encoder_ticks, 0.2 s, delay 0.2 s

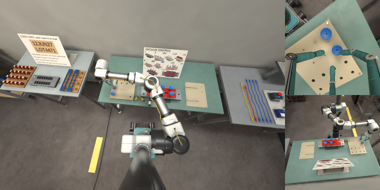R joints 100 -18 -87 68 95 -94 64, 525 289 111, -1 -1 -100, 93 37 -1, 49, tips 0 -31 200, 27 16 199, -27 16 199. Torso joints 297. Base. Camera 103 1 956, 36 1 -93, 1 -100 0
3184,1849,1062,2820,3123,978,2776,49,0,-31,200,27,16,199,-27,16,199,297,0,0,2048

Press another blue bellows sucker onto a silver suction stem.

3160,1815,1045,2772,3098,1001,2740,49,0,-31,199,27,15,199,-26,15,200,297,0,0,2048
